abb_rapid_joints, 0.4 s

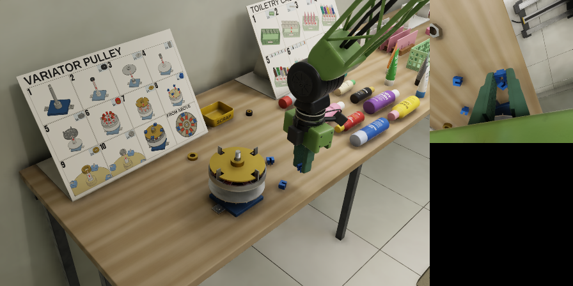R joints 9 40 106 0 33 -80, 827 -127 844, 0 0 -100, -94 34 0, 18. Torso joints 567. Base. Camera 486 640 1495, 50 -64 -58, -79 -62 0
MoveAbsJ [9.4,40.3,106.0,0.2,33.5,-79.9], vmax, fine, tool0;
g_MoveTo 18.2;
Set_torso [567.1];
Set_base [0.0,0.0,0.0];

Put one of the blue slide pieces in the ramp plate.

MoveAbsJ [5.5,38.6,97.2,-0.3,44.2,-42.2], vmax, fine, tool0;
g_MoveTo 9.5;
Set_base [-0.1,-0.1,0.0];
